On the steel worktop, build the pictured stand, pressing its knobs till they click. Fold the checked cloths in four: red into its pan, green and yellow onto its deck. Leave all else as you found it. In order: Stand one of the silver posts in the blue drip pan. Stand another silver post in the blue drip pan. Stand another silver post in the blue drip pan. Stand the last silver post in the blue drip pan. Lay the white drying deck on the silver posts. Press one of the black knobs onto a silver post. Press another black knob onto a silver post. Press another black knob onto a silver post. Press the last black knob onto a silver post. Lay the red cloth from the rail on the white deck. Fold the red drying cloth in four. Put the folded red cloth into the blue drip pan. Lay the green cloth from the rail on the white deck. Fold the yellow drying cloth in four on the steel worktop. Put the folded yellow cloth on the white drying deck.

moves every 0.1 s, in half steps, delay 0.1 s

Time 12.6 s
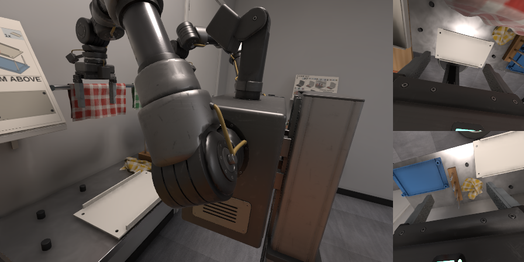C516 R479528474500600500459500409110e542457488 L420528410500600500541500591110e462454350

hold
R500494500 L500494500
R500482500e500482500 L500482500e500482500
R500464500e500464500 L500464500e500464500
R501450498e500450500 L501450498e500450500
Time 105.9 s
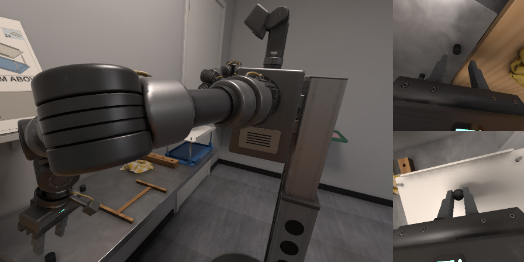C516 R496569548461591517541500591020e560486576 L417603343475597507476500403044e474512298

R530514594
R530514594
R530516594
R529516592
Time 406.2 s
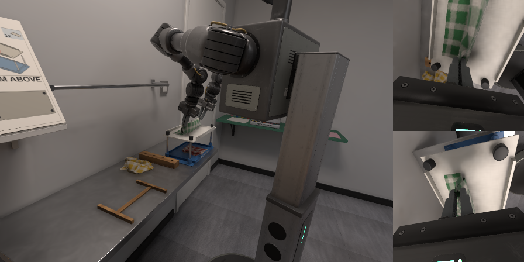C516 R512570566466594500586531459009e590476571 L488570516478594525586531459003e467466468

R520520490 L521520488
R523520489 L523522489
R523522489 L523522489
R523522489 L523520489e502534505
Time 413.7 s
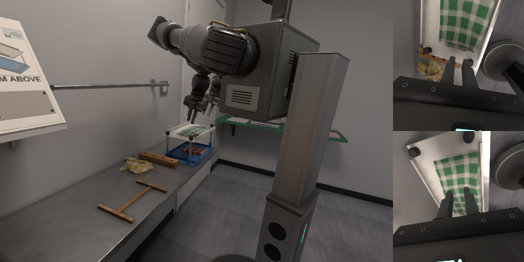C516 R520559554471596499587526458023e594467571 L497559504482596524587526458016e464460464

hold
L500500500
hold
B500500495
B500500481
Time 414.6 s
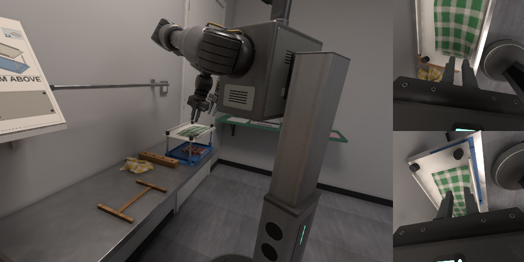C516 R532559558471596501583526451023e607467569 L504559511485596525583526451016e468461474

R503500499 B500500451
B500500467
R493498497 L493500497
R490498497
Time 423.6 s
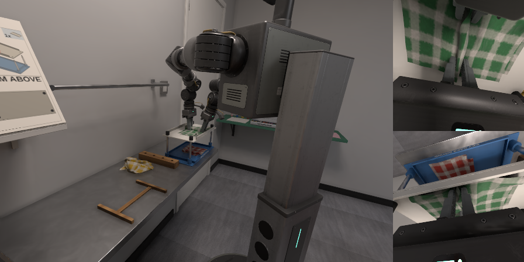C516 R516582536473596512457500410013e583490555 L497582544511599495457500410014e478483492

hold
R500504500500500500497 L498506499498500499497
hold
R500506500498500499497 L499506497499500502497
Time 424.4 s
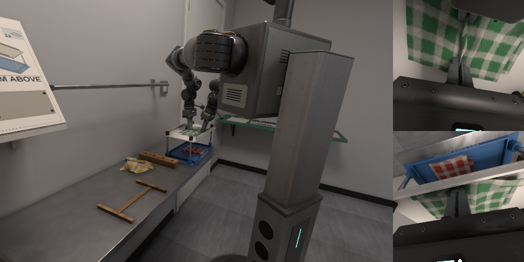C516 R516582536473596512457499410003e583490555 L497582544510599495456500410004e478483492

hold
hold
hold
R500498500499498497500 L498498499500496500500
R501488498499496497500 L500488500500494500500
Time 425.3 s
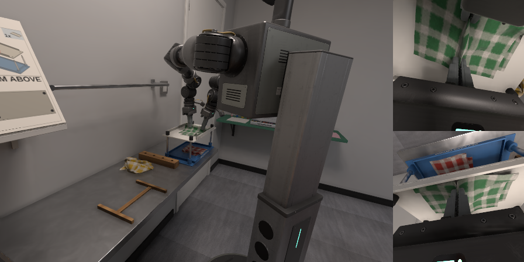C516 R516577536474596512460500408003e583487555 L497577544511599495460500408004e477480492

R502456501e504462502 L500458500
R502456501e502464501 L502458501500498500500
R505458503500496500500e510464503 L504458500502496501500
R510460503502494501500e513466504 L509458500503494499500e495464493
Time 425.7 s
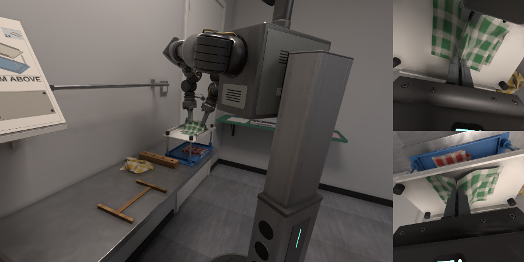C516 R516568536474596512460500408003e583480555 L497568544511599495461500408004e476474491

R513460504502492501500e519470507 L512458499503492499500e495466493
R515458505502490501500 L513458500503490499500e494472495
R520464510503484499500 L516464499503486499500e490482493
R519466516504480500500 L513466504503480499500
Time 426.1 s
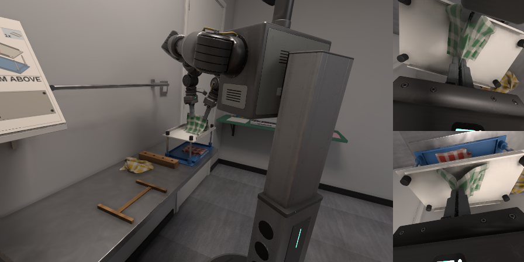C516 R519560537472595511466501406003e587474556 L500560544512599498466502406004e474468489

R514474522505476498500 L509474504503476499500
R509480527505474498500 L505478509503474499500
R506486529504472497500 L500486509505472498500
R503490530504470497500 L498490508504470497500
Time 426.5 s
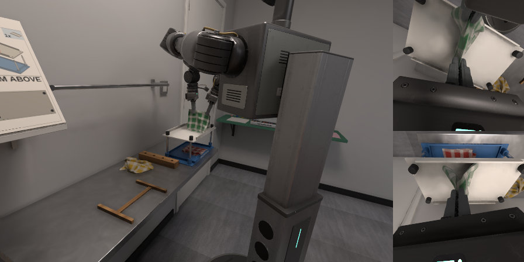C516 R521555541471595510482505402003e593469558 L501555545512599502482504402004e472465488

R498492532504470497500 L497492510504468497500
R496492531504470497500 L497492510504468497500
R496494531504470497500 L497494510504470497500
R496494531504470497500 L496496509503470499500
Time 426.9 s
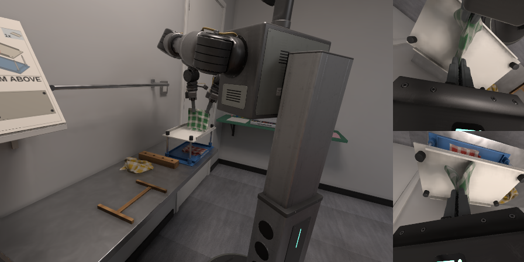C516 R521554547471596506503507400003e596468559 L501554547513599507504507400004e469466487

R494496531503470499500 L496496509503470499500
R492496530503470499500 L496498509503470499500
R492498530504470497500 L497498507504470497500
R491498529504470497500 L494498508504470500500
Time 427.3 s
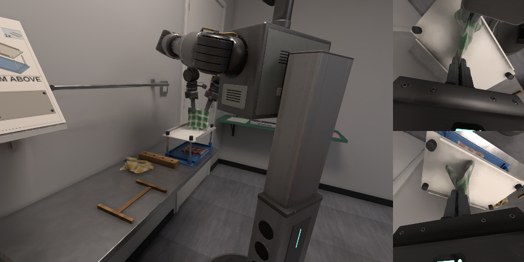C516 R520553553472596502523509403003e597468559 L500553549512599512524508403004e467468486

R487498527504470497500e487488494 L494498508504470500500
R484498528504470500500 L492498507504470500500
R484498528504470500500 L492500507503470499500
R483500530504470500500 L491500509503470499500
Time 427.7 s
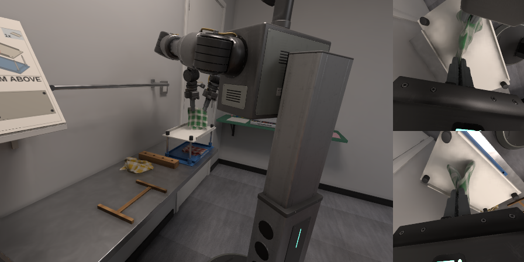C516 R517553559473596498543511410003e595466558 L499553550510598517543511411004e466469486

R479500530504470500500 L490500511503470499500e498500499
R477500529504470500500 L488500512504470500500
R475500528504470500500 L486498511504470500500
R474500527504470500500 L487500509504470502500
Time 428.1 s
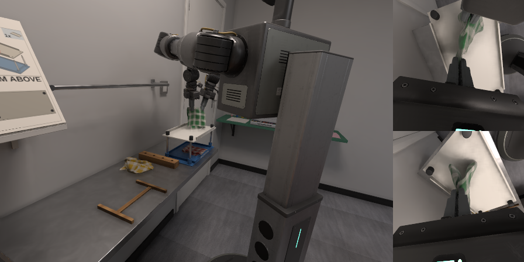C516 R513553565474596495561512421003e590466556 L497553553506598521561513422004e465470485

R471500528504470500500 L486498511504470502500
R471500528504470500500 L485500513504470502500
R469500527504470502500 L485500513504470500500
R467500526504472502500 L483500512504470502500
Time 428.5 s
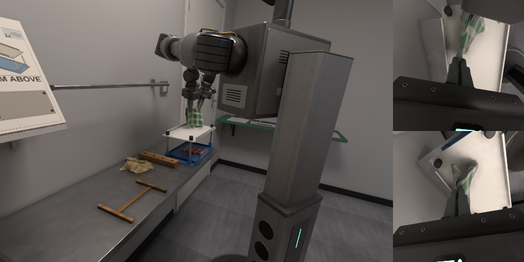C516 R507553570475596492576514436003e582466553 L494553555501597524576515436004e466471486

R467502526504472502500 L483500512504470502500
R468500525504472500500 L483500512504472502500
R473500520504476502500 L489500510502476501500
R480500515504484502500 L489498508502484501500
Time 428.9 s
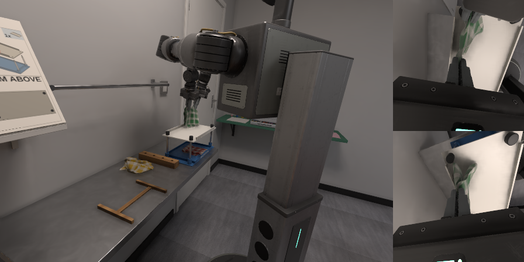C516 R501553575476596489586516452003e570469547 L491553557496596526586517452004e467472487

R489500508502492501500 L496498505502490501500
hold
hold
hold
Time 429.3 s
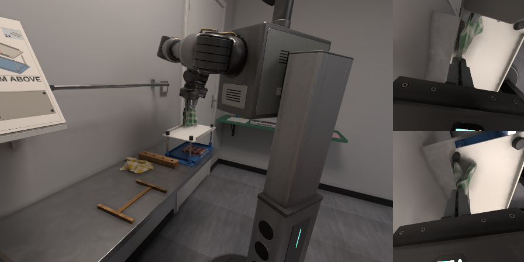C516 R499553577476596488589517457003e565471544 L490553558494596526589517458004e468473487

hold
hold
hold
hold
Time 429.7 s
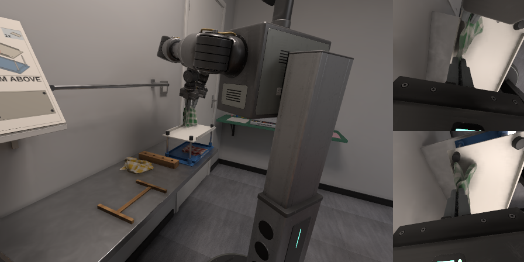C516 R499553577476596488589517457003e565471544 L490553558494596526589517458004e468473487

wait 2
R496494500 L496492498
R492486498500498500500 L492486498497500501500
R487478498499498502500 L488478497
R487476496 L487478496497500501500
R488488497500498504500 L487488496498500504500
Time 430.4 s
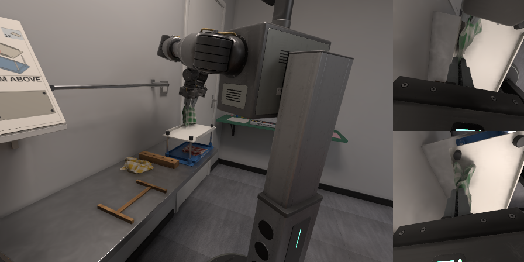C516 R497551577476596488589517458003e564470543 L489551558493597525589517458004e468471487

R491502496502498505500 L491502496499500506500
R497516496504500506500 L498514495501500507500
R506522496504500506500 L505520494504500506500
R512522494503500508500 L512522494504500506500
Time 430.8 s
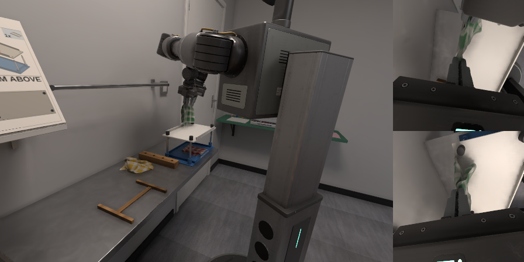C516 R495550576473596488589520458003e565470543 L487550557490596525588520457004e468470487

R517520493 L515520492504500506500
R520516492504500506500 L519518489504500506500e507500503
R523516489504500506500 L521516488504500506500e509498504
R523512489503500508500 L521512488504500506500e512504508
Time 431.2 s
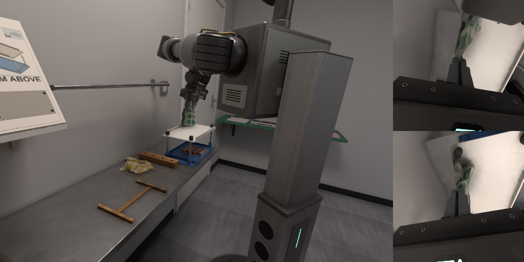C516 R498554574469595490588524459003e573470549 L489554556486595528587525458004e468472487

R522510491503500508500 L523512489501500507500
R520510492504500506500 L520510490502500505500
R515510492 L515508492502500505500
R510506494501500503500 L507504495
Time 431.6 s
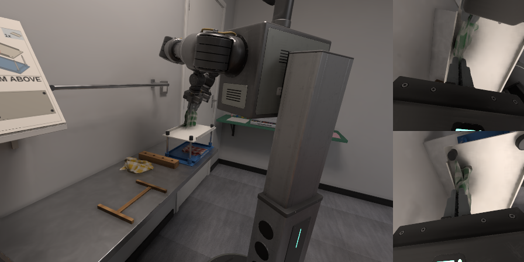C516 R502557572464593493586530459003e582470554 L494557554482594529586529458004e470473489

R504502497 L502502496
hold
hold
hold
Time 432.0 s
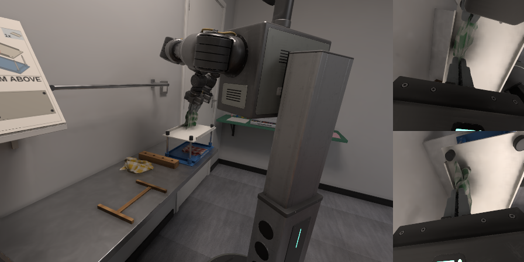C516 R503557572463593493586531459003e585471555 L495557553481594530586530459004e471473489

R505500498 L505500498502498501500
R509502495 L509502495
R514502494501500503500 L514502494501500503500
R514504494 L517502493501500503500e513488504
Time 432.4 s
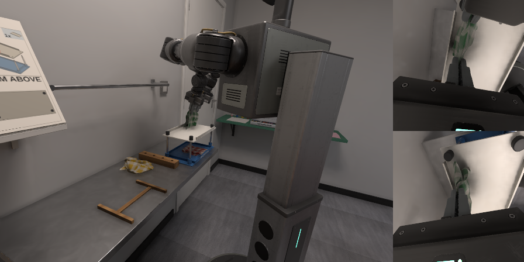C516 R504558571463593493586531459003e586471555 L496558553481593530586531460004e471474489

R517504493501500503500 L517504493503500504500e517486506
R515506492501500503500 L516506494503500504500e517488506
R514508494503500504500 L512510493502500505500
R512510494503500504500 L512510493
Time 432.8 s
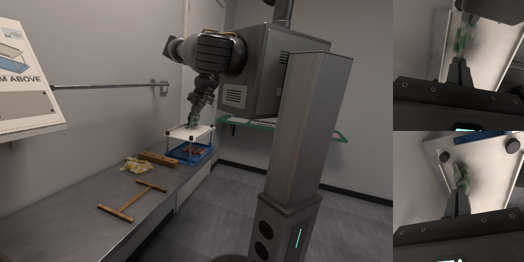C516 R508559570461592494585533459003e590471557 L499559552478592532585534460004e474472490

R510510494503500504500 L512510493501500503500
R509508495501500503500 L509508495501500503500
R506504496
hold
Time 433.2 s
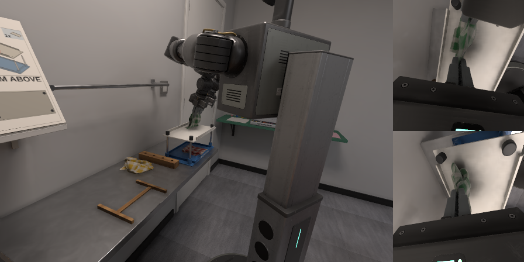C516 R509561569459591495585535460003e594472559 L501561551476592532584536460004e476473491

hold
hold
R501504498503500504500 L503504499503500504500
R504510497504500506500 L504510495504500506500
R508518497504500511500 L507516495505500509500
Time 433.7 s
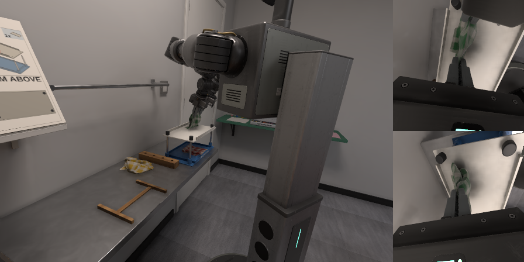C516 R510561569458591495584537460003e595473559 L501561551475591533584537460004e477473491

R508520497504500511500e529514509 L509518495505500509500
R509522495506500512500 L509520495506500512500
R507520495506500512500 L507518495506500512500
R508520493506500512500 L508520493506500512500
